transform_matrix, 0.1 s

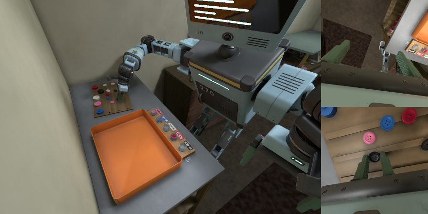R 466 -456 24, 32 -11 -94, -30 -95 1, 27. L 461 363 299, 0 1 -100, 0 -100 -1, 110. Base. Camera 748 319 628, -48 -59 -65, -78 62 3
right matrix: 0.899 -0.299 0.320 0.466 -0.279 -0.954 -0.105 -0.456 0.337 0.006 -0.942 0.024; gripper: 0.027
left matrix: 1.000 0.001 0.001 0.461 0.000 -1.000 0.006 0.363 0.001 -0.006 -1.000 0.299; gripper: 0.110
base: 0.000 0.000 0.000

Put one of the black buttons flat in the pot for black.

right matrix: 0.901 -0.299 0.316 0.467 -0.280 -0.954 -0.104 -0.456 0.333 0.005 -0.943 0.027; gripper: 0.022
